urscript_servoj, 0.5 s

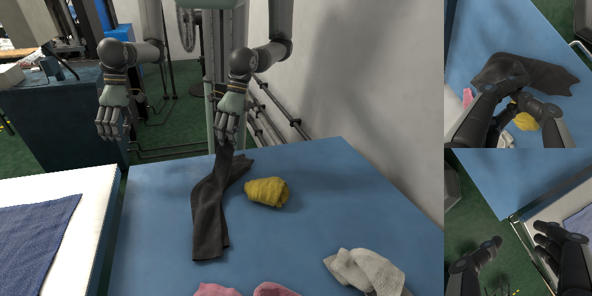R joints 1 2 -14 110 -9 -88 15, 524 -126 982, 37 6 -93, 92 14 37, 50, tips 0 -35 145, 23 32 146, 0 33 147, -23 33 146. L joints -22 5 -5 126 -13 -76 2, 425 191 961, 45 -6 -89, -85 30 -44, 0, tips 0 -3 140, 23 8 141, 0 -16 149, -23 11 141. Torso joints 936. Base. Camera 959 381 1378, -73 -28 -62, -34 94 -2
servoj([0.0136, 0.0355, -0.2480, 1.9196, -0.1537, -1.5429, 0.2534]) # right
rq_move(155) # right
set_thumb([0.000, -0.035, 0.145]) # right
set_index([0.023, 0.032, 0.146]) # right
set_middle([0.000, 0.033, 0.147]) # right
set_ring([-0.023, 0.033, 0.146]) # right
servoj([-0.3834, 0.0843, -0.0793, 2.1923, -0.2333, -1.3283, 0.0359]) # left
rq_move(255) # left
set_thumb([0.000, -0.003, 0.140]) # left
set_index([0.023, 0.008, 0.141]) # left
set_middle([0.000, -0.016, 0.149]) # left
set_ring([-0.023, 0.011, 0.141]) # left
set_torso([0.936])
set_base([0.000, 0.000, 0.0000])

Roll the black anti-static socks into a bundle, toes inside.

rq_move(154) # right
set_index([0.023, 0.033, 0.146]) # right
set_middle([0.000, 0.033, 0.146]) # right
servoj([-0.3995, 0.1133, -0.0757, 2.1590, -0.2426, -1.3143, 0.0210]) # left
rq_move(254) # left
set_thumb([0.000, -0.015, 0.132]) # left
set_middle([0.000, 0.007, 0.140]) # left
set_base([0.000, 0.000, -0.0001])
